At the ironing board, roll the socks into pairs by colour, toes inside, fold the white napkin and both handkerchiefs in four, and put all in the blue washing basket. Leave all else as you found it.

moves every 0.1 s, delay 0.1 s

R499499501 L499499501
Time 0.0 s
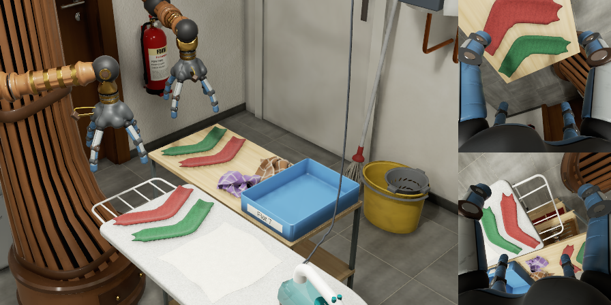C531 R402754688500600500551500586196t500390679i609500679m500609679r391500679e297688683 L456762788500600500449500414196t500610679i610500679m500390679r390500679e420698887

hold
R499499502 L499499502 B501499500
R499499504 L499500504
R499500504 L499500504 B502498500
R498500505 L499499505 B503497500
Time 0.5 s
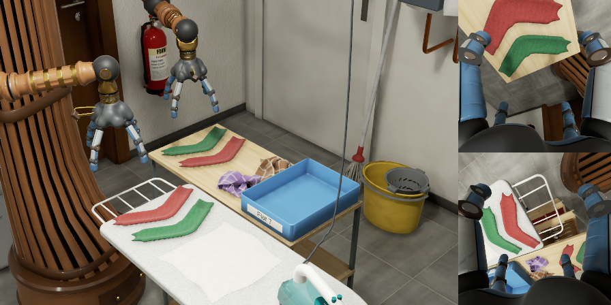C531 R402754688500600500551500586196t500390679i609500679m500609679r391500679e297688682 L456762789500600500449500414196t500610679i610500679m500390679r390500679e420698887

R498499505 L498499506 B503496500
R498499506 L498500506 B503495500
R498499507 L498500507 B504494500
R498499508 L498499508 B505494500
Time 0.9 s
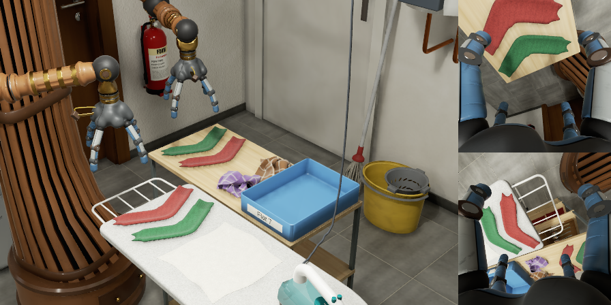C531 R401754688500600500551500586196t500390679i609500679m500609679r391500679e297689680 L456762789500600500449500414196t500610679i610500679m500390679r390500679e419698886

R498500508 L498499509 B505494500
R498500510 L498500510 B506493500
R498499511 L498500511 B507492500
R497499511 L498499511 B507492500
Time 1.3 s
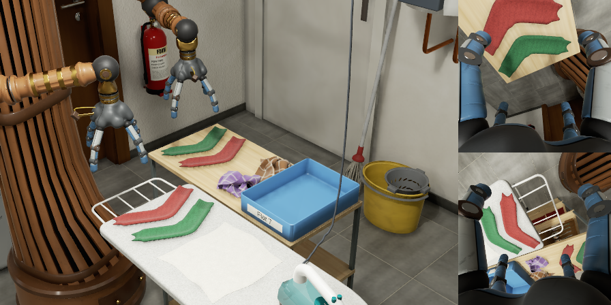C531 R402754688500600500551500586196t500390679i609500679m500609679r391500679e298690678 L456762789500600500449500414196t500610679i610500679m500390679r390500679e418698886

R497500511 L497499511 B507491500
R497499513 L497499513 B508490500
R497499514 L497499514e499497511 B508490500
R497500514 L497500513 B508490499
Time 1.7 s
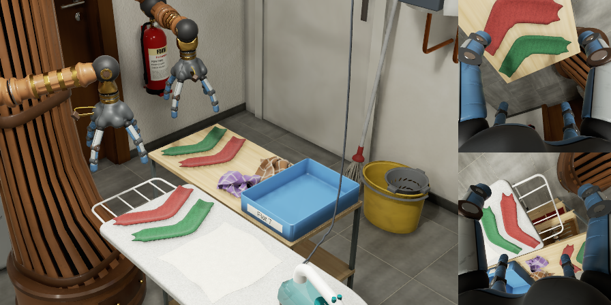C531 R402754688500600500551500586196t500390679i609500679m500609679r391500679e298692674 L456762789500600500449500414196t500610679i610500679m500390679r390500679e417698885

R497499514 L497500514 B509489499
R497499515 L496499515 B509489500
R497500515 L497499515 B509488501
R496500516 L497499516 B510488500
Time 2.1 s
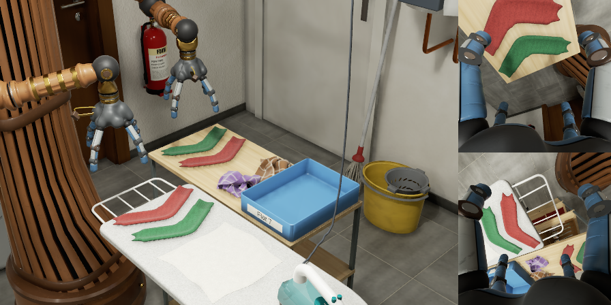C531 R402754688500600500551500586196t500390679i609500679m500609679r391500679e299693670 L456762788500600500449500414196t500610679i610500679m500390679r390500679e415697885

R496499516 L497499516 B511488500
R497499515 L497500516 B510488500
R497500516 L497500516 B510487500
R496500517 L496499517 B511487500
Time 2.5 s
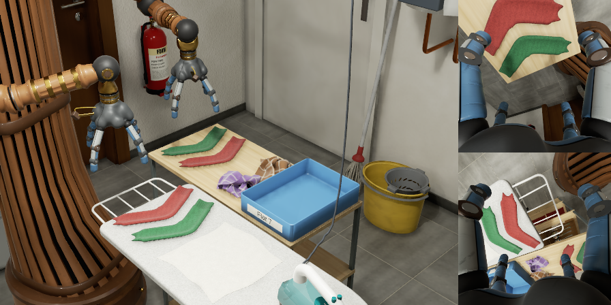C531 R402754688500600500551500586196t500390679i609500679m500609679r391500679e301695665 L456762788500600500449500414196t500610679i610500679m500390679r390500679e413696884

R496499517 L496499517 B511487500
R497499517 L496500516e497494513 B510487499
R497500517 L496499516 B510487499
R496500517 L496499517 B511487500
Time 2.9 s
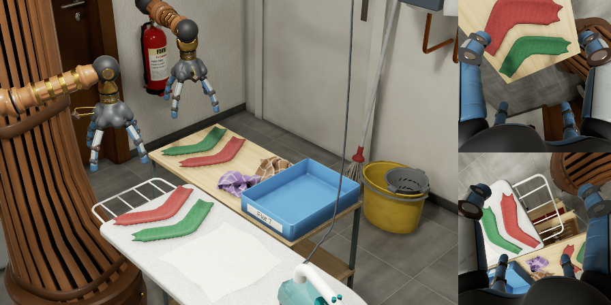C531 R402754688500600500551500586196t500390679i609500679m500609679r391500679e302697660 L456762788500600500449500414196t500610679i610500679m500390679r390500679e412693883

R496499517 L497500517 B511487500
R496499516 L497500516 B511487500
R496500516 L496499516 B510487500
R496500516 L496499516 B510487500
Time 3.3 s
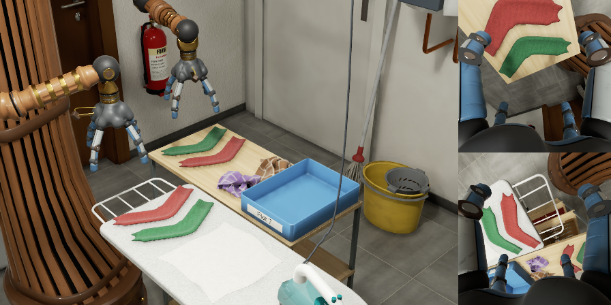C531 R402754688500600500551500586196t500390679i609500679m500609679r391500679e304698654 L457762788500600500449500414196t500610679i610500679m500390679r390500679e410691881

R496499516 L496499516 B510487500
R496499515 L497499516 B510488500
R497500514 L497500515 B510488500
R497500514 L497500515 B510489500
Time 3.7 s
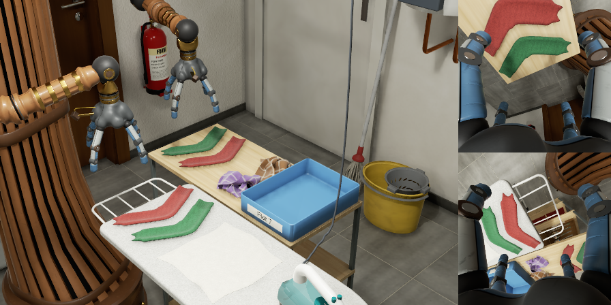C531 R402754688500600500551500586196t500390679i609500679m500609679r391500679e306700650 L457762788500600500449500414196t500610679i610500679m500390679r390500679e407689880

R497499514 L497499514 B509489500
R497499514 L496499513 B508489500
R496500513 L496499513 B508490500
R496500512 L496499512 B508490500
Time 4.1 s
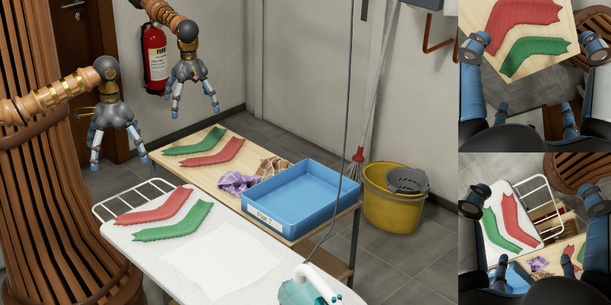C531 R402754688500600500551500586196t500390679i609500679m500609679r391500679e308701645 L457762788500600500449500414196t500610679i610500679m500390679r390500679e405686879

R497499512e502504508 L497499511 B508491500
R497499511e502504508 L498499511 B507491500
R497500509 L498500510 B507492500
R497500509 L497500509 B506492500
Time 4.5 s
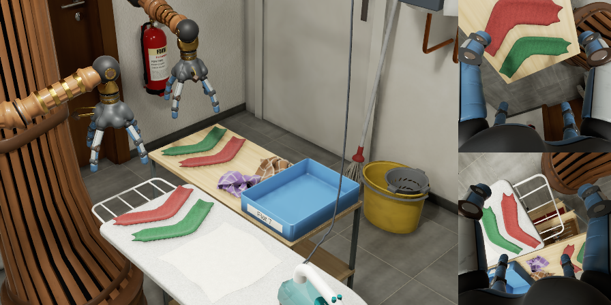C531 R402754688500600500551500586196t500390679i609500679m500609679r391500679e310702643 L457762788500600500449500414196t500610679i610500679m500390679r390500679e403684877

R497499508 L497499508 B505493500
R497499508 L497499508 B505494500
R497499507 L497499507 B505495500
R498500506 L498499506 B504495500
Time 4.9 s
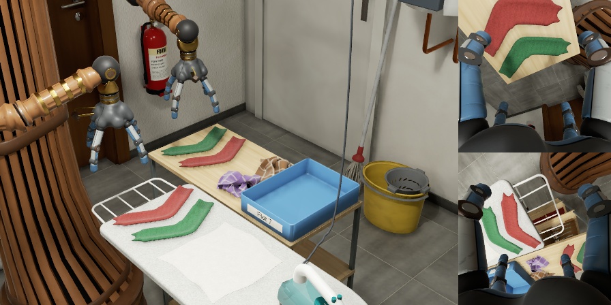C531 R402754688500600500551500586196t500390679i609500679m500609679r391500679e311703641 L457762788500600500449500414196t500610679i610500679m500390679r390500679e402682876

R499500505 L499499505 B503496500
R498500504 L498499504 B503497500
L497499503 B502497499
R498499502 L498499502 B502498500
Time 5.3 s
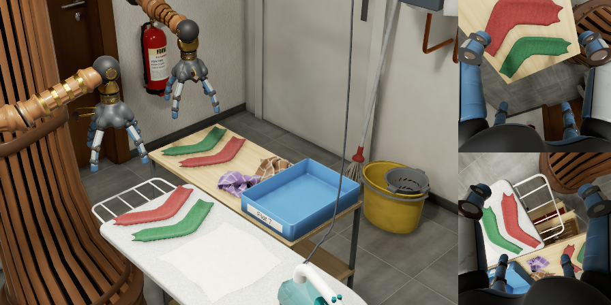C531 R402754687500600500551500586196t500390679i609500679m500609679r391500679e312704639 L457762787500600500449500414196t500610679i610500679m500390679r390500679e401681875

L498499501
hold
hold
hold
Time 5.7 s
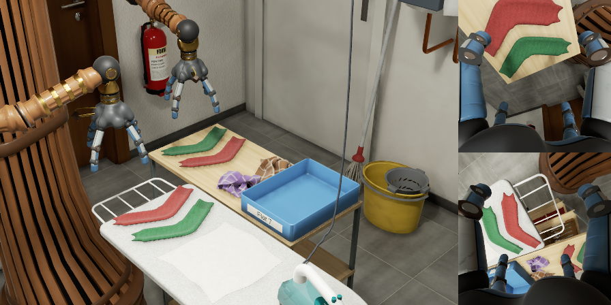C531 R402754687500600500551500586196t500390679i609500679m500609679r391500679e312704639 L457762788500600500449500414196t500610679i610500679m500390679r390500679e401681875

R498500500
hold
hold
hold
hold
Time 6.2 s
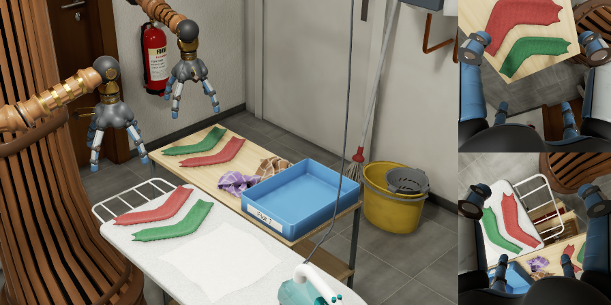C531 R402754688500600500551500586196t500390679i609500679m500609679r391500679e312704639 L457762788500600500449500414196t500610679i610500679m500390679r390500679e401681875

Li506500498r494500498
Li516500493r484500493
Li526500486r474500486
Li528500482r472500483
Li519500487r481500487
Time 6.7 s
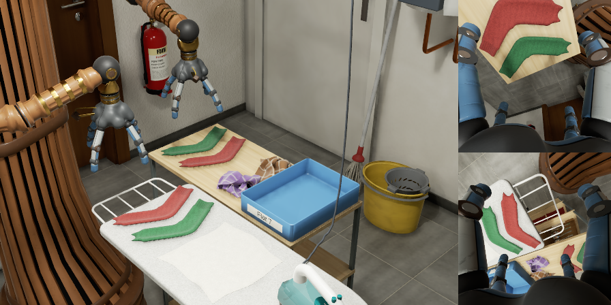C531 R402754688500600500551500586196t500390679i609500679m500609679r391500679e312704639 L457762788500600500449500414196t500610679i633500667m500390679r366500667e401681875

Li513500490r488500491
Li506500496
hold
hold
Ri506500498r494500498
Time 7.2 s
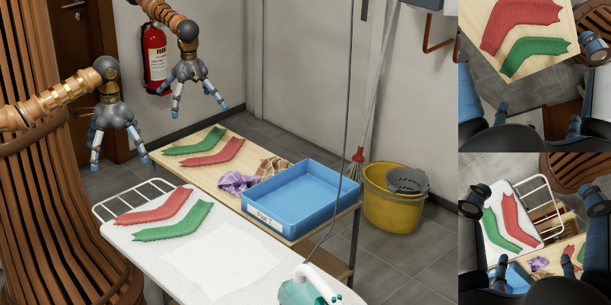C531 R402754688500600500551500586196t500390679i609500679m500609679r391500679e312704639 L457762788500600500449500414196t500610679i646500658m500390679r354500658e401681875

Ri516500493r484500493
Ri524500488r476500488
Ri529500482r471500482
Ri519500487r481500487
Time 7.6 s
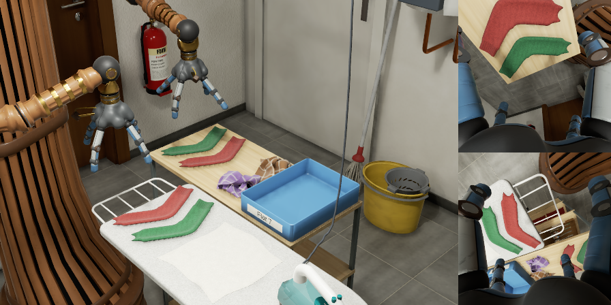C531 R402754688500600500551500586196t500390679i633500668m500609679r367500668e312704639 L457762788500600500449500414196t500610679i646500658m500390679r354500658e401681875

Ri513500490r487500490
Ri506500495r494500495
hold
Rt500503500m500498500 Lt500497500m500503500
R499500502t500508500m500492500 L499499500t500491500m500508500e505496502
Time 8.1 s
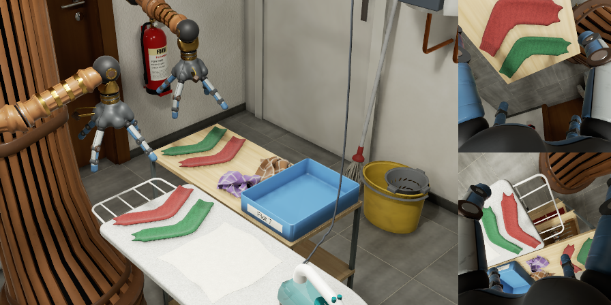C531 R402754688500600500551500586196t500390679i645500658m500609679r355500658e312704639 L457762788500600500449500414196t500610679i646500658m500390679r354500658e401681875

R500500504500501500500t500512500m500488500 L500499501t500488500m500512500e510492504
R502500508500502500500t500511500m500489500 L501499502t500490500m500511500e511490505
R503500512500503500500t500508500m500489500 L502499504t500493500m500511500e510489505
R504500516500504500500t500505500m500489500 L502498504500499500500t500495500m500511500e510489505
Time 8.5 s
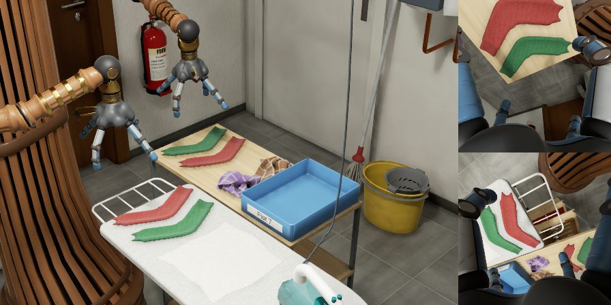C531 R403754690500600500553500585173t500404679i645500658m500596679r355500658e314705643 L458762788500600500449500414174t500597679i646500658m500404679r354500658e405677877

R505500517500505499500t500505500m500489500 L503498504t500495500m500511500e511489506
R505500518500505499500t500506500m500489500 L503498505t500494500m500511500e511488506
R505501517500504500500t500507500m500489500 L503498505t500493500m500511500e510488505
R505501518500504500500t500508500m500489500 L503499504500499500500t500492500m500511500e510488505
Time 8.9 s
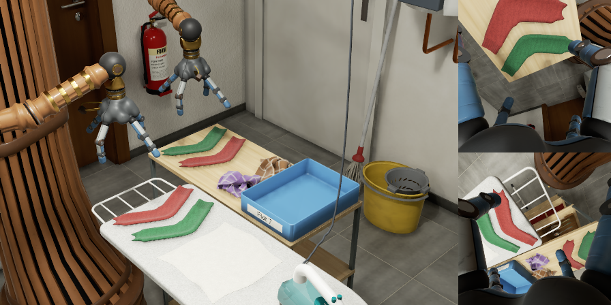C531 R406754698500600500559500581153t500411679i645500658m500583679r354500658e318709650 L460762791500600500450500413153t500590679i646500658m500417679r354500658e410672880

R505500517500505499500t500508500m500489500 L503499505t500492500m500511500e511488505
R504500517500505499500t500508500m500489500 L503498505t500492500m500512500e510487506
R505501518500504500500t500508500m500488500 L503498504t500492500m500512500e510488504
R505501518500504500500t500508500m500488500 L503498504500499500500t500492500m500512500e510487504
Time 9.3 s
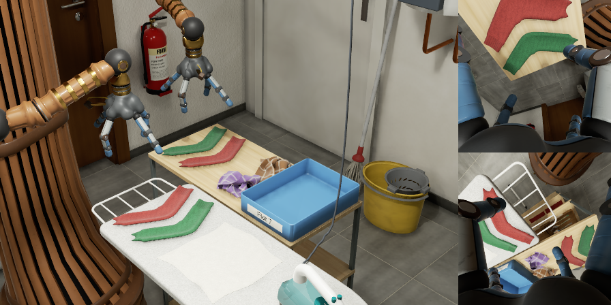C531 R409755706500600500564500577130t500421679i645500658m500570679r354500658e321712659 L462762793500600500451500413130t500580679i646500658m500430679r354500658e414666882

R505500518500505499500t500508500m500488500 L503498504t500492500m500512500e510487504
R505500518500505499500t500508500m500488500 L503498505t500492500m500512500e510487504
R505501517500504499500t500511500m500487500 L503498504t500489500m500512500e509488504
R505500517500504499500t500512500m500487500 L503498505500499499500t500488500m500513500e505492503
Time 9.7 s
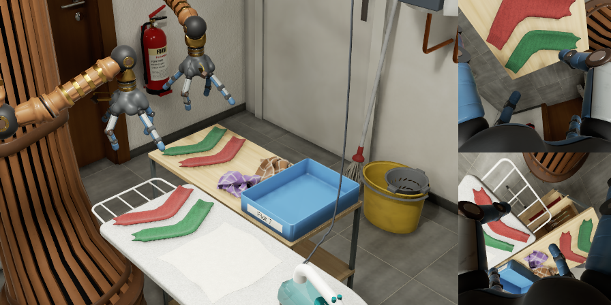C531 R412755714499600500570500572106t500431679i646500658m500556679r354500658e324714669 L464761795500600500452500412106t500569679i646500658m500444679r354500658e418661883

R505500518500505500500t500512500m500487500 L503498504t500488500m500513500
R505501518499505500500t500513500m500487500 L503498505t500487500m500513500
R505501518499504499500t500513500m500487500 L504498505500499500500t500487500m500513500
R504500518500504499500t500513499m500487499 L503499505t500487500m500513500
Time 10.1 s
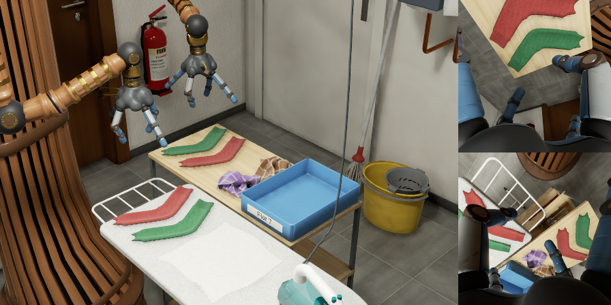C531 R415756722499600500575501567074t500447679i646500658m500541680r354500658e326716680 L466761797500600500453500412075t500553679i646500658m500459679r354500658e418659884

R505500517500505499500t500513499m500487499 L503499504t500487500m500513500
R505501517500505499500t500513500m500494500 L503498504t500487499m500507499
R505500517501504499500t500511500m500495500 L503498504500499500500t500487499m500506499
R505500517501504499500t500511500 L503498504t500487500
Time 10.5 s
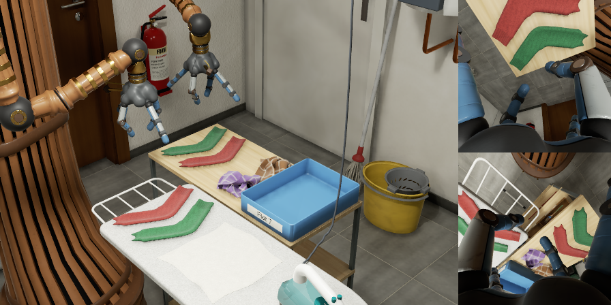C531 R418756730499600499579501561046t500463679i646500658m500528679r354500658e333715681 L468761799500600500453500412045t500537679i646500658m500472679r354500658e418659885

R505500518501504499500t500502499m500494498 L503498505t500499499m500506498
R505500518501504499500t500508496i496500504m500484493r504500504 L503498505t500493496i496500503m500516493r503500503
R505500517500505499500t500504500i500500499m500499500r500500499 L503498504500499500500t500497500i500500499m500499500r500500499
R505500517500505500500t500502502i501500499m500504502r499500499 L503499504t500492498i498500502m500506497r501500501
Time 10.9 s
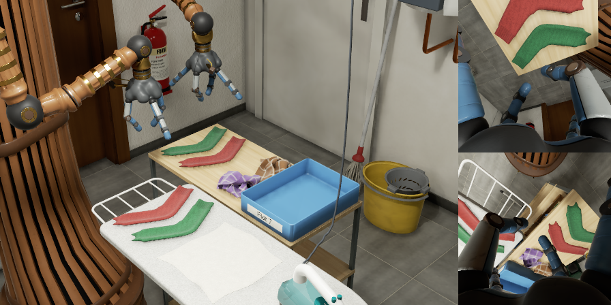C531 R422757738500600500583500555027t500472677i644500659m500519676r356500659e340713680 L470760801500600500454500411027t500528677i644500660m500482675r355500659e418658886

R505501517501504500500t500500502 L503499505t500488495i494500505m500511493r505500504
R505500518501504499500t500503498i501500500m500496498r499500500 L503498504t500500502i502500499m500494503r499500499
R505500517501504499500t500502500i501500500m500501500r499500500 L503498504500499499500t500501501i501500499m500498501r501500500
R505500517501504499500 L502498505t500507504i505500496m500487506r496500496
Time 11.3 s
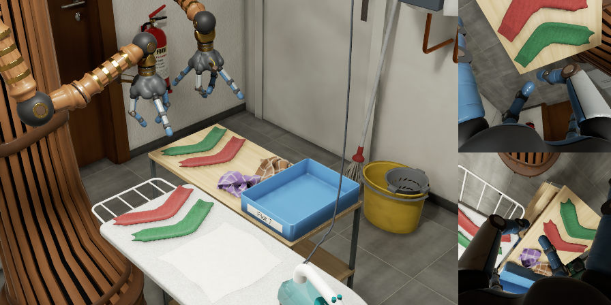C531 R425757746500600499587501549028t500475678i646500657m500522678r354500657e348711681 L472760803500600500455500411018t500521676i643500660m500484675r357500660e417657886

R505500518501505500500 L502498505500499500500m500493503r497500498e502495501
R505500518501505500500 L503498504i504500497
R505501517500504499500 L504499504t500501501i503500497
R505500517500504499500 L503499504i501500499
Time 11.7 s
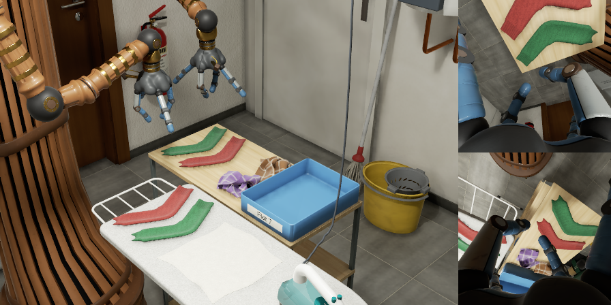C531 R428758754499600500590501543031t500475679i646500657m500525678r354500657e355708684 L474760806500600500456500410031t500526678i645500658m500475679r353500657e418656887

R505500518501504499500 L503498505500499500500
R505500517501505499500 L503497505
R504500517501505500500 L503498504
R505500517501504500500 L503498504
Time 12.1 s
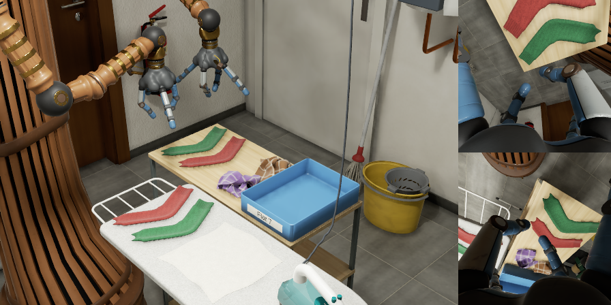C531 R431758762500600499593500536031t500475679i646500657m500525678r354500657e361705688 L476759808500600500457500410032t500526679i646500658m500474679r354500657e418655887

R506500517500504499500 L503498505500499499500
R505500518500504499500 L503498505
R504500518501504500500 L502499504
R504500515501504500500 L502499504
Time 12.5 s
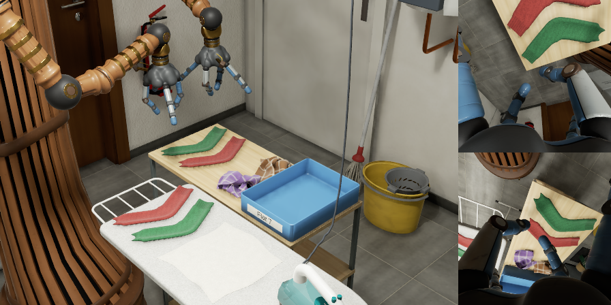C531 R434759771500600499595501530031t500475679i646500657m500525678r354500657e367702693 L478759810500600500458500409032t500526679i646500658m500474679r354500657e417654888

R504499512501504499500e513493507 L502498503500499500500
R502499509 L501498502
R500500505
R499499502500501500500 L499499500
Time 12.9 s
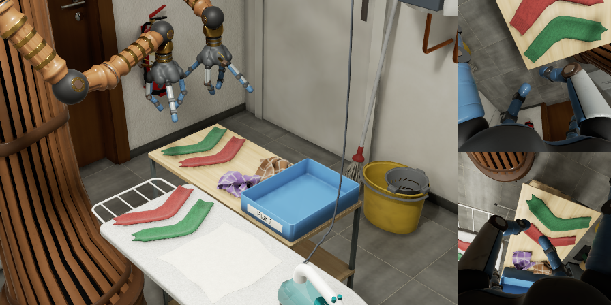C531 R436759776500600500597500526031t500475679i646500657m500525678r354500657e371700695 L480759811500600500459500409032t500526679i646500658m500474679r354500657e417654888

hold
hold
hold
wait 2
R497499499 L497498499
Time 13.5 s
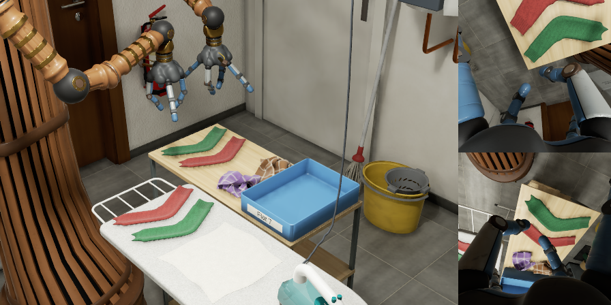C531 R436759776500600500597500525031t500475679i646500657m500525678r354500657e371700695 L480759812500600500459500409032t500526679i646500658m500474679r354500657e417654888

hold
R498499499
hold
hold
R499501499 L499500500
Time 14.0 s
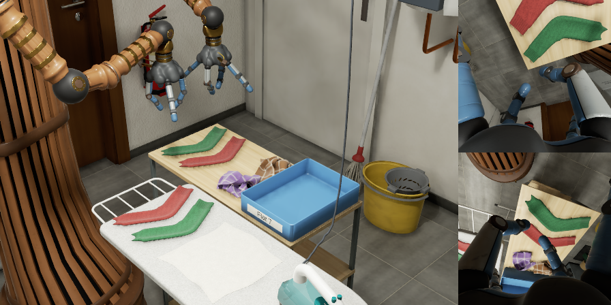C531 R436759776500600500597500525031t500475679i646500657m500525678r354500657e371700695 L479759811500600500459500409032t500526679i646500658m500474679r354500657e417654888

R498506499e502505501 L499505500e504504500
R498512500e502513501 L498512499e503511500
R498518500e502518501 L498518499e502519499
R499522500e502519501 L499522500e501523498
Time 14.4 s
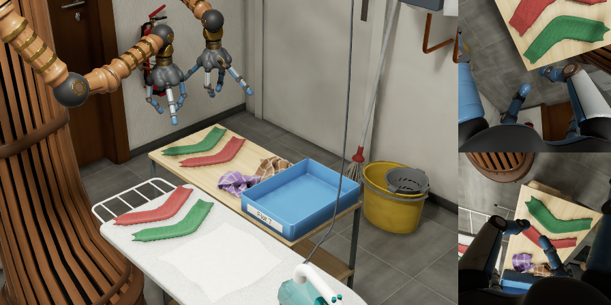C531 R436764776500600500597500525031t500475679i646500657m500525678r354500657e370705695 L479764811500600500459500409032t500526679i646500658m500474679r354500657e417659888

R499526499e501520501 L499525500e501524498
R498523499e501520501 L498522500e501523498
R498519500e502519501 L498519499e501521499
R498518500e502519501 L498518499e501520499
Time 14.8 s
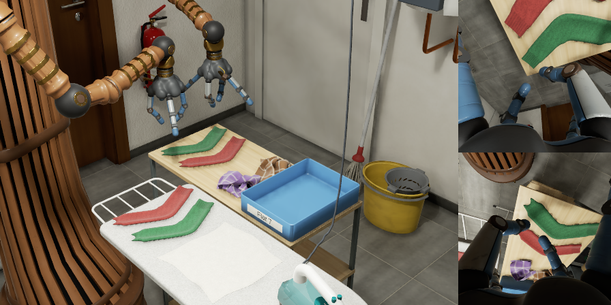C531 R436775776500600500597500525031t500475679i646500657m500525678r354500657e370715695 L479775811500600500459500409032t500526679i646500658m500474679r354500657e417669888

R499518500e502519501 L498519500e501520499
R499520499e502519501 L499520500e501521499
R499519499e502519501 L499519500e501521499
R498520500e502519501 L499519499e501521499
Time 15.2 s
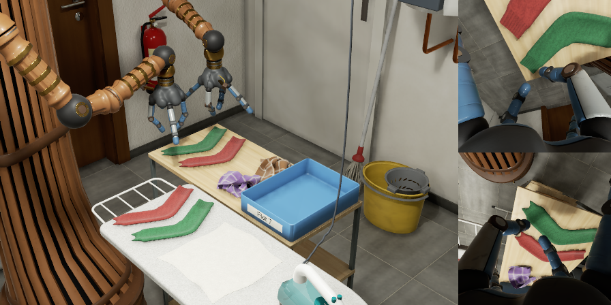C531 R436784776500600500597500525031t500475679i646500657m500525678r354500657e370724695 L479784811500600500459500409032t500526679i646500658m500474679r354500657e417678888

R498520500e502519501 L498519499e501521499
R499519499e502519501 L498519500e501521499
R499516499e503518500 L499516500e501519500
R498510500e504515500 L499510500e502515501
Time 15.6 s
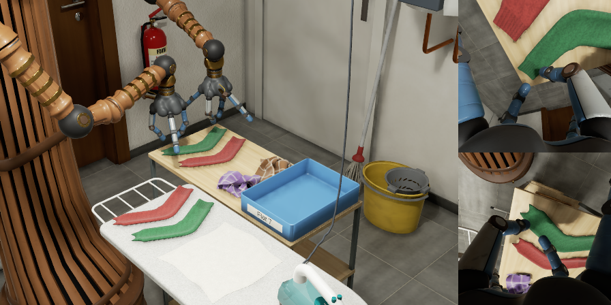C531 R436793776500600500597500525031t500475679i646500657m500525678r354500657e370733695 L479792811500600500459500409032t500526679i646500658m500474679r354500657e417687888

R499504500
hold
hold
L498500499
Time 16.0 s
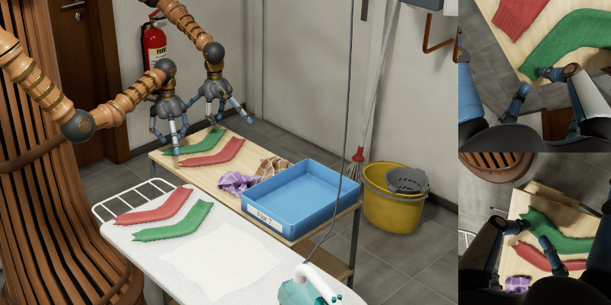C531 R436794776500600500597500525031t500475679i646500657m500525678r354500657e371735695 L479793812500600500459500409032t500526679i646500658m500474679r354500657e417688888

hold
hold
R498501500 L499502500
R498504500 L499504500
R499508499 L499508499
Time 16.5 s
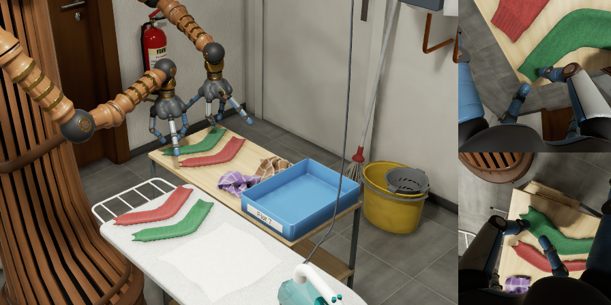C531 R436794776500600500597500525031t500475679i646500657m500525678r354500657e370735695 L479794811500600500459500409032t500526679i646500658m500474679r354500657e417689888

R499511499 L499512499
R499513500 L499514500
R499514500 L499513500
R499513500 L499513500
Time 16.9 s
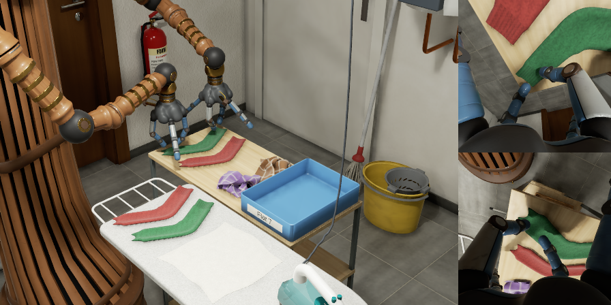C531 R436800776499600499597501525031t500475679i646500657m500525678r354500657e370736696 L479800811500600500459500409032t500526679i646500658m500474679r354500657e417692886

R499512499 L499512499
R499509499 L499509499
R498506500 L499505500
R498502500
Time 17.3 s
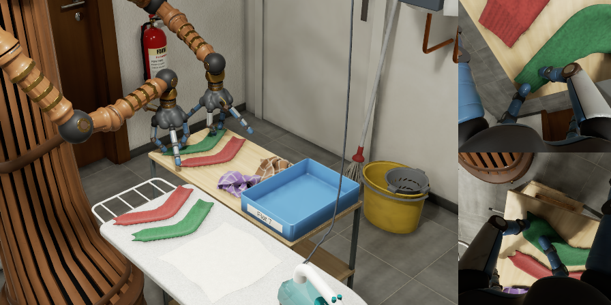C531 R436805776499600500597501525031t500475679i646500657m500525678r354500657e369736696 L480805811500600500459500409032t500526679i646500658m500474679r354500657e417695885

hold
Rm500501501
hold
R499500499
R499501499 L498502500e504499499
R499503500m500502501 L498503500
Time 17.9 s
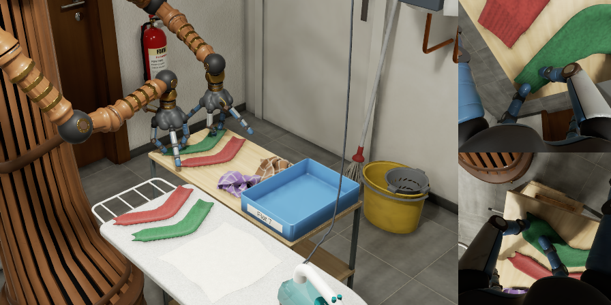C531 R436805776500600500597500525031t500475679i646500657m500525679r354500657e369736696 L480805811500600500459500409031t500526679i646500658m500475678r354500657e417694885

L499503500
Rt500499500
Rm500503501
hold
R498502499
Rm500504502 Lt500501501m501498502
Rt500504500m500498501 Lt500496501m500503501
